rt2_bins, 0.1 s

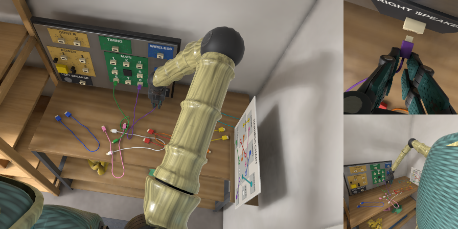R 758 -378 840, 14 -5 -99, -33 -94 0, 15. Camera 33 -214 1954, 49 -17 -85, -21 -98 8

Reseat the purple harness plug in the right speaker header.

0 130 128 128 128 128 128 255
